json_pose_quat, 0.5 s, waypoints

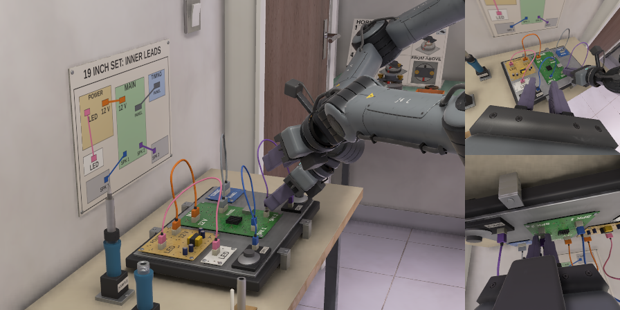R 491 -56 84, 70 -6 -71, 8 100 0, 12. L 434 161 251, 63 -52 -58, -64 -77 0, 29. Base. Camera 169 1344 645, 27 -91 -30, -96 -28 0
{"right": {"position": [0.491, -0.056, 0.084], "rotation": [0.383, 0.039, 0.923, -0.017], "gripper": 0.012}, "left": {"position": [0.434, 0.161, 0.251], "rotation": [0.156, 0.834, -0.302, 0.434], "gripper": 0.029}, "base": [0.000, 0.000, 0.000]}

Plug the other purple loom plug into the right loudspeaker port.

{"right": {"position": [0.491, -0.056, 0.080], "rotation": [0.378, 0.038, 0.925, -0.017], "gripper": 0.000}, "left": {"position": [0.434, 0.160, 0.251]}}
